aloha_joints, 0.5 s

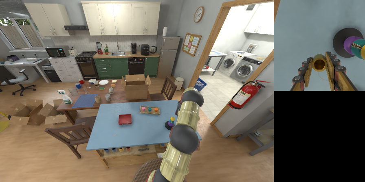R joints 62 42 24 62 1 53 -60, 376 -634 139, 0 2 -100, 4 100 2, 30. Torso joints 334. Base. Camera 50 136 1000, 67 -42 -61, -53 -85 0
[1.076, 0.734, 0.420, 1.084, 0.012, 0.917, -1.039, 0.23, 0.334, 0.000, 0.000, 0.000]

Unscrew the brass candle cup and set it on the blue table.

[1.084, 0.899, 0.428, 0.984, 0.011, 0.833, -1.048, 0.01, 0.334, 0.000, 0.000, 0.000]
